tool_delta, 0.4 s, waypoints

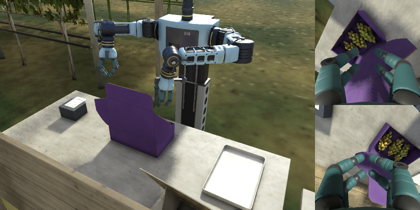R -255 521 1126, -6 98 -19, 100 7 4, 7, tips 19 -13 129, 19 10 128, -19 10 128, -19 -10 128. L 11 567 938, -18 98 12, 23 16 -96, 30, tips 19 22 131, 19 -25 132, -19 -25 132, -19 25 132. Base. Camera 856, -1 53 85, 100 1 0

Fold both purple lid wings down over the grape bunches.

R374536470503498425513t500495502i500508503m500508503r500492503 L506574487511482551484t500496499i500510498m500510498r500491498 B500500500
